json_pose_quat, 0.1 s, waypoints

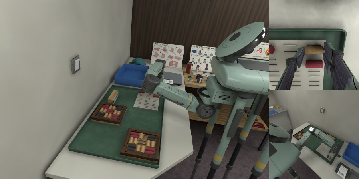R 529 -347 47, 0 0 -100, -100 1 0, 43. Base. Camera 515 989 741, 13 -88 -46, -98 -18 6
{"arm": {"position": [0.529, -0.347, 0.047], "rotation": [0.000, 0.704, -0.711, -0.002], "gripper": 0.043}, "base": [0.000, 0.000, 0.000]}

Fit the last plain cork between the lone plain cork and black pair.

{"arm": {"position": [0.529, -0.347, 0.055], "rotation": [-0.001, 0.704, -0.711, 0.001], "gripper": 0.039}}
